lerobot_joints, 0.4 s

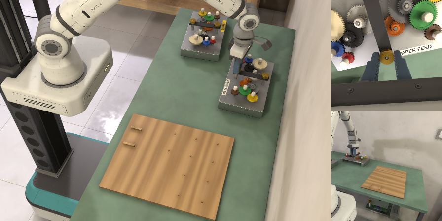R joints -21 47 80 0 53 32, 654 228 946, 0 0 -100, -19 -98 0, 25. Torso joints 545. Base. Camera 714 -822 1893, -20 62 -76, 95 31 0
{"j1.pos": -20.9, "j2.pos": 46.7, "j3.pos": 80.3, "j4.pos": 0.1, "j5.pos": 52.8, "j6.pos": 31.6, "grip.pos": 22, "t1.pos": 544.6, "forward.pos": 0.0, "left.pos": 0.0, "turn_left.pos": 0.0}

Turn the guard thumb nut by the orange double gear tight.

{"j1.pos": -21.0, "j2.pos": 46.9, "j3.pos": 80.3, "j4.pos": -0.1, "j5.pos": 52.6, "j6.pos": 84.8, "grip.pos": 17, "t1.pos": 544.4, "forward.pos": 0.0, "left.pos": 0.0, "turn_left.pos": 0.0}
